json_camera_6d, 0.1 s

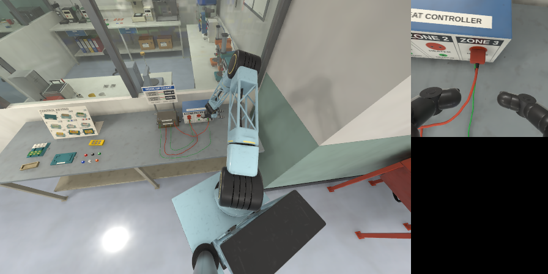R 43 -198 1318, -2 10 100, 99 -14 3, 48, tips 0 -37 158, 30 125 156, 0 35 160, -30 125 157. Camera 1970, 0 -58 -82
{"arm": {"position": [0.043, -0.198, 1.318], "rotation": [-0.142, -0.986, 0.091, 0.990, -0.139, 0.034], "gripper": 0.048, "thumb": [0.000, -0.037, 0.158], "index": [0.030, 0.125, 0.156], "middle": [0.000, 0.035, 0.160], "ring": [-0.030, 0.125, 0.157]}}

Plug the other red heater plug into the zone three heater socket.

{"arm": {"position": [0.045, -0.191, 1.294], "rotation": [-0.137, -0.987, 0.083, 0.990, -0.134, 0.038], "gripper": 0.048, "thumb": [0.000, -0.037, 0.158], "index": [0.030, 0.126, 0.156], "middle": [0.000, 0.034, 0.160], "ring": [-0.030, 0.126, 0.156]}}
